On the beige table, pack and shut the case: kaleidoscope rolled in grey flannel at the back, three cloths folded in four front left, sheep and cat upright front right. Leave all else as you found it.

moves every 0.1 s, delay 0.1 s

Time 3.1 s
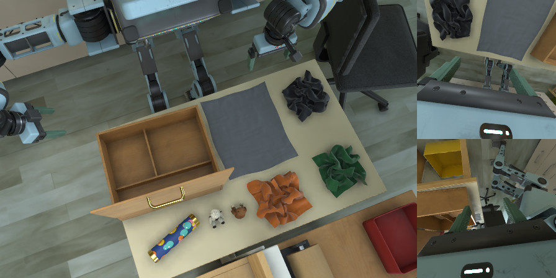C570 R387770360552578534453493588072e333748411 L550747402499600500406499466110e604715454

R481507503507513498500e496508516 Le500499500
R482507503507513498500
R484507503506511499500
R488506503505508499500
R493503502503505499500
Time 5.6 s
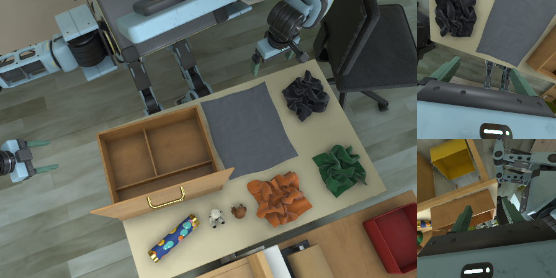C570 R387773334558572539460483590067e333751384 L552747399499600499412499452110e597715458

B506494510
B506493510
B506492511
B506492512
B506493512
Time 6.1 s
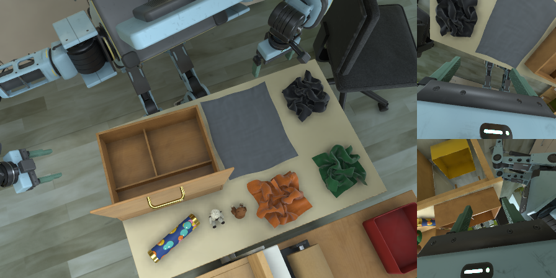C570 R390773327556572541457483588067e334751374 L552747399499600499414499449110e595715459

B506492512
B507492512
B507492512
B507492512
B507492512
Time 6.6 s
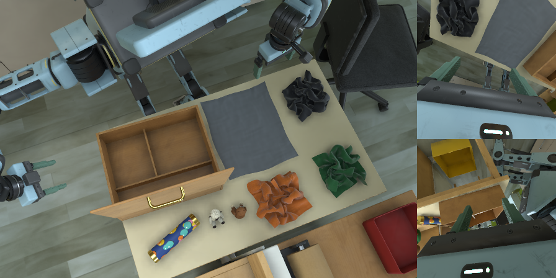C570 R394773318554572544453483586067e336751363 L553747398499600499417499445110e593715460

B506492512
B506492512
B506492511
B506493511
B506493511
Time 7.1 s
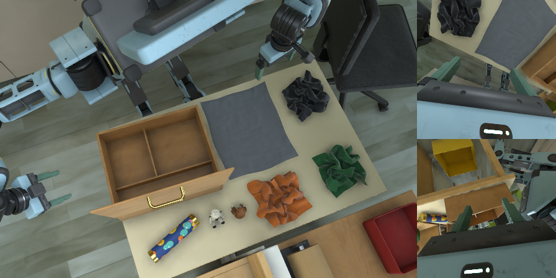C570 R399774311552572546449483584067e339751353 L554747397499600499419499441110e591715461

B505493510
B505494509
B505495508
B504495507
B503496506
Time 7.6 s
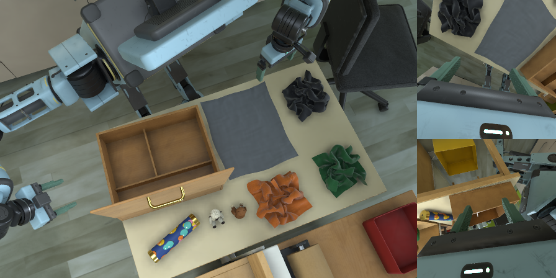C570 R402773305550572548446483582067e341751345 L555747397499600499421499438110e590715462

B503496506
B503497505
B502498503
B501498502
hold
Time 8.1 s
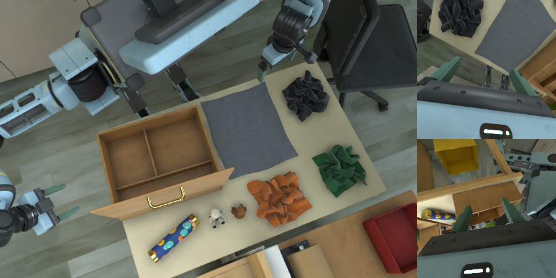C570 R404773302549572549445483582067e342751341 L555747396499600499422499437110e589715462

hold
hold
hold
hold
hold
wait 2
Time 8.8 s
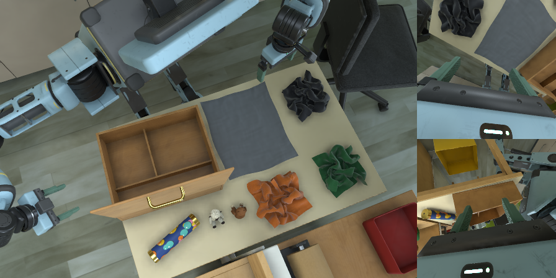C570 R404773302549572549445483581067e342751341 L555747396500600499422499437110e589715462

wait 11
R504501492
R508503483
R513505474
R518506467
R521506466
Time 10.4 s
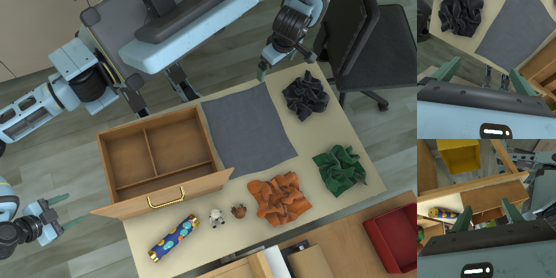C570 R409775292549572549445482581067e348748332 L555747396500600499422499437110e589715462

R522506468
R524506469
R524507471
R526507472499498497500
R529506472499496494500e533494475
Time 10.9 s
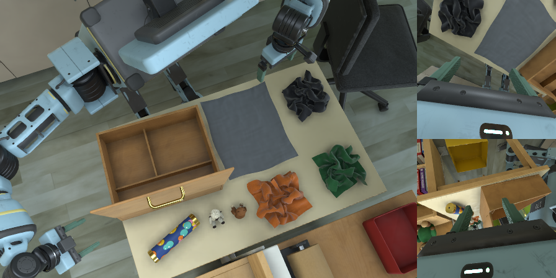C570 R423779275550571550443484581067e364744317 L555747396500600499422499437110e589715462

R532505474499496493500e535494476
R535506476498496493500
R535506480498496494500
R536506485499496494500
R536507491499497495500
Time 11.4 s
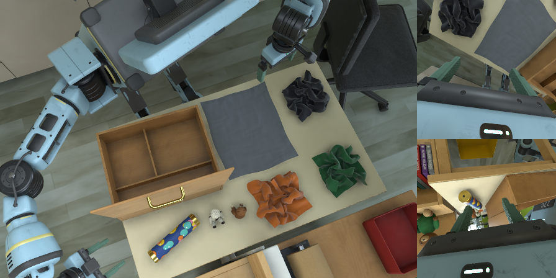C570 R441782263554565553435493576067e384744306 L555747396500600499422499437110e589715462

R536507495499498497500
R536506499
R537507502500500500500
R532506504
R523505504e510499498
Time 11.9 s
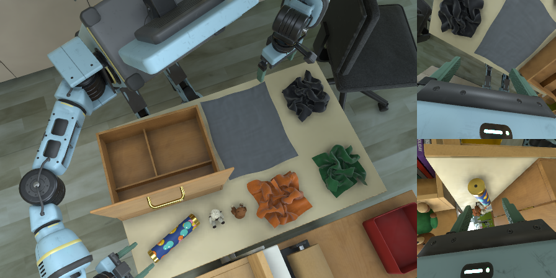C570 R461786263555564554433495574067e397746302 L555747396500600499422499437110e589715462

R511502503
R503500501
hold
hold
R503503502
R506506505
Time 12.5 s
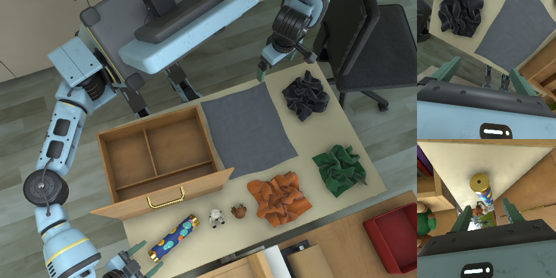C570 R464787264555564553434495575067e398746302 L555747396500600499422499437110e589715462

R509510507
R510513507
R510515508
R509516507
R507517505
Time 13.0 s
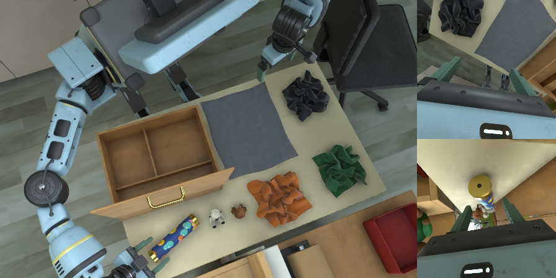C570 R469793268555564553434495575067e397749302 L555747396500600499422499437110e589715462

R506517505
R504515503
R502511502
R500506501
hold
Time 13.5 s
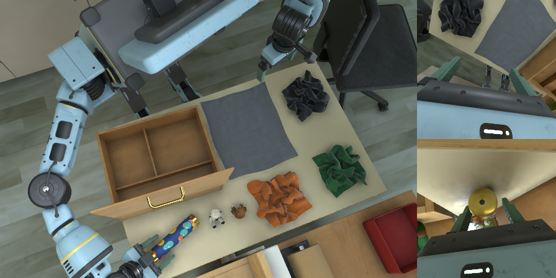C570 R471801270555564554433495574067e398751302 L555747396500600499422499437110e589715462

hold
hold
R500500500500500500493
hold
R500500500500500500493
hold
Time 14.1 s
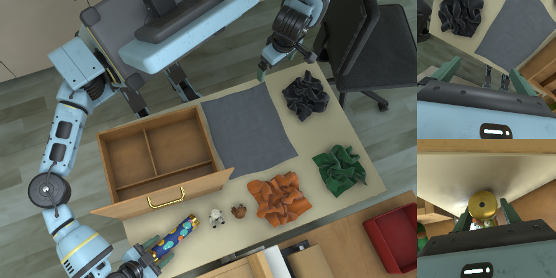C570 R471801270555564553434495575054e398751302 L555747396500600499422499437110e589715462

R500500500500500500493
hold
R500500500500500500493
hold
hold
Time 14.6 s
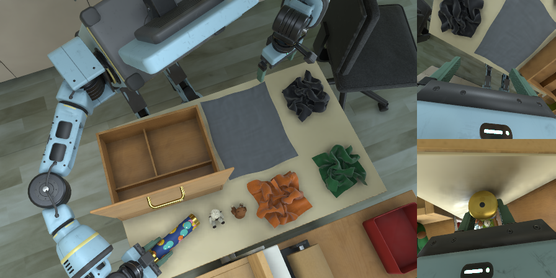C570 R471801270555564553434495575045e398751302 L555747396500600499422499437110e589715462

hold
R500500500500500500493
R500500500500500500504
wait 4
R499490499
R497479497e498489500
R493471496e496486500
R489470494500501500500e494487501
R483477492499504501500
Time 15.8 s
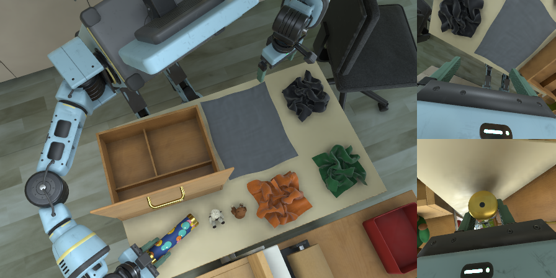C570 R469792268555564553434495575045e396746302 L555747396499600499422499437110e589715462

R476485489497507501500
R469490487497508501500
R464492485497508502500
R460493484497508502500
R458494483497508502500
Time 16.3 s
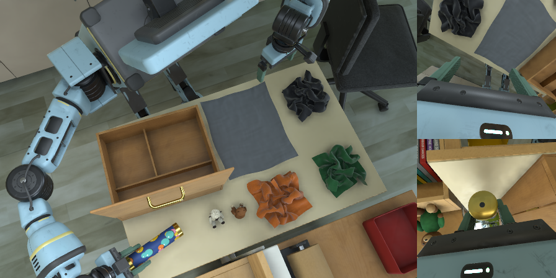C570 R453785261559569542444497583045e383744306 L555747396499600499422499437110e589715462

R460494484497508502500e482494507
R462494486497507501500
R460493489498507500500
R458494493500507500500
R455494496500507500500
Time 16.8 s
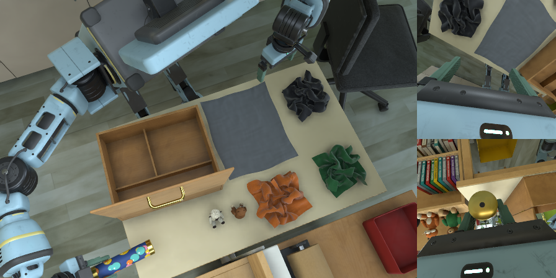C570 R431782254563572530457500590045e373743311 L555747396499600499422499437110e589715462

R455495500500506500500
R455494505500506500500
R458494509500506500500
R465494513500506500500
R472493517501506500500
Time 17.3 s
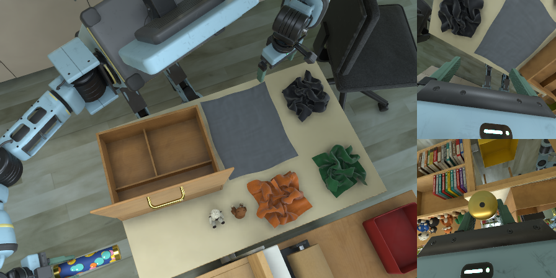C570 R407778255566572522469500595045e359744321 L555747396499600499422499437110e589715462

R481492522
R487491528
R490489535500499500500
R490488540500498500500e477512531 Le500500499
R491487544500497500500
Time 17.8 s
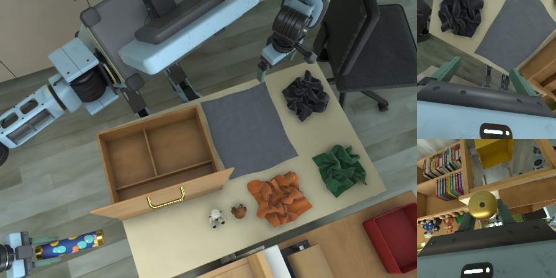C570 R398773271566572519472500596045e346749336 L555747396499600499422499437110e589715462

R492488545501497499500
R494489541501497499500
R498489537501496500500
R502490529
R506492522500498500500
